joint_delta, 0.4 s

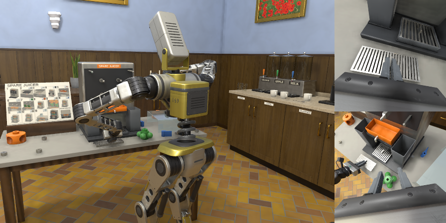R joints 118 56 -117 122 77 -45 39, 480 -143 286, 54 36 -76, 56 -83 0, 40. L joints 57 43 -100 103 -5 -52 94, 507 149 30, 79 -13 -60, -17 -99 0, 5. Torso joints 402. Base. Camera -953 861 565, 76 -62 -21, -63 -78 2

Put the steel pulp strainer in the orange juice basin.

L557530517581582456445495 B500500500
